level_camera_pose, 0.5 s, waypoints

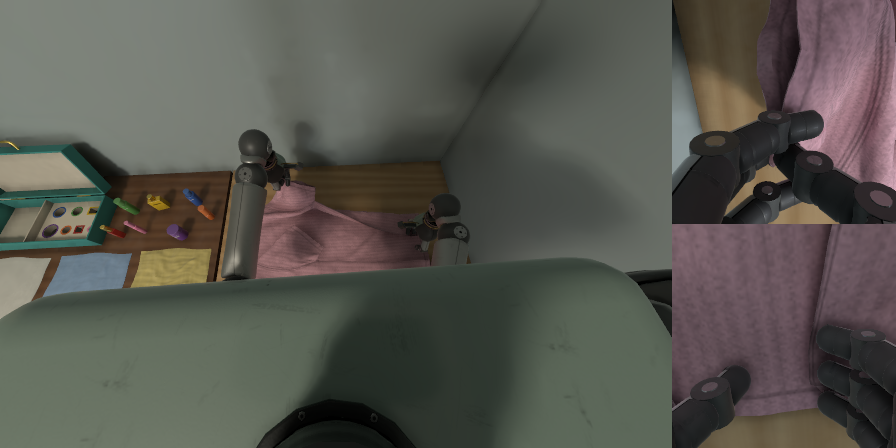R 290 762 280, 0 100 -1, -5 1 100, 40, tips 0 -30 145, 23 28 146, 0 28 146, -23 28 147. L -188 648 453, 3 97 25, -10 25 -96, 0, tips 0 3 142, 23 12 140, 0 -9 150, -23 10 141. Base. Head -4 66. Camera 788, 0 91 41, 100 0 0
R573690320500600499495501600040t500500500i500500500m500500500r500500500 L453662363503597525490525404000t500500500i500500500m500500500r500500500 B500500500 E500500

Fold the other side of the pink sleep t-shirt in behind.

R573690320500600500494500600041i500500501m500501501 L452671360501596529498529404000t500482489i500501499m500522490 E499500
